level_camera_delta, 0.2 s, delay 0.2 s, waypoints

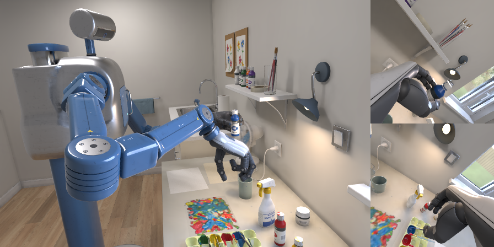R 159 454 871, 0 100 1, 100 0 1, 49, tips 21 31 177, 33 101 178, 9 102 178, -14 57 94, -30 56 85. L 232 334 1225, 35 4 -94, -94 0 -35, 34, tips 21 -40 176, 33 -95 178, 9 -96 177, -14 -61 79, -31 -59 72. Camera 754, -2 26 97, 100 7 0

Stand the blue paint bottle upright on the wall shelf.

R500500500500501500501t500500500i500500500m500501500r500500499l500500500 L522393557499473499486t505463487i498522493m499516493r499500500l501500501
